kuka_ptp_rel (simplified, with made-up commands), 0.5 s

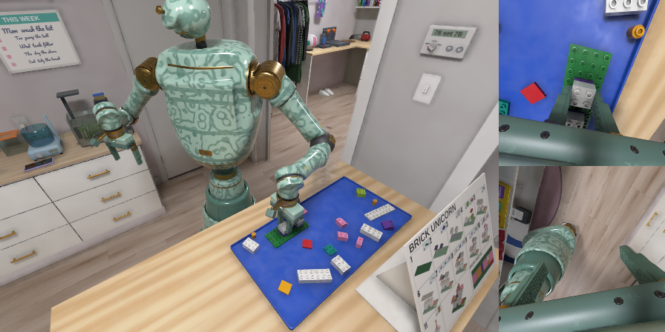R joints -8 48 5 145 161 165 145, 241 -336 148, -3 0 -100, 0 -100 0, 110. L joints -6 42 -1 118 84 -122 25, 311 363 45, 1 0 -100, -60 -80 -1, 30. Torso joints 373. Base. Camera 826 426 686, -76 -27 -60, -32 95 -3

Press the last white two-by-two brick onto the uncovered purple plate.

R: PTP_REL {A1 0.20, A2 0.06, A3 -0.21, A4 -0.05, A5 -0.03, A6 0.07, A7 0.06}
L: PTP_REL {A1 -0.25, A2 -0.90, A3 -0.29, A4 -1.26, A5 -2.11, A6 1.65, A7 -2.18}
L: GRIP(20.6)
